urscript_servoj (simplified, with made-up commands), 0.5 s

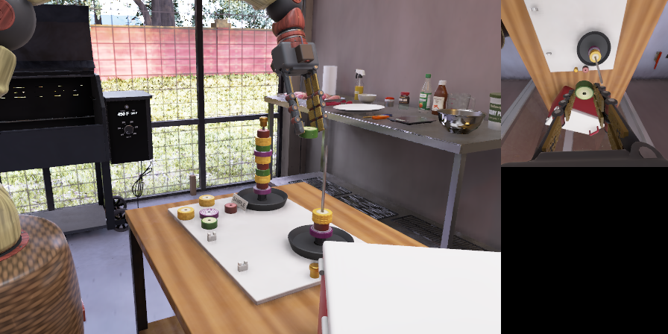R joints 0 24 12 75 -26 72 100, 688 -116 316, -2 -42 -91, 100 -3 -1, 39. Torso joints 304. Camera 117 -834 487, 49 82 -29, 86 -51 1
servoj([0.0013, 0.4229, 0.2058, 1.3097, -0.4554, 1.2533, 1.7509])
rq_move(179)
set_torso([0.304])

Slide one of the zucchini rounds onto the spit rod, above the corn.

servoj([0.0142, 0.5412, 0.1624, 1.1634, -0.4507, 1.3102, 1.7080])
rq_move(185)
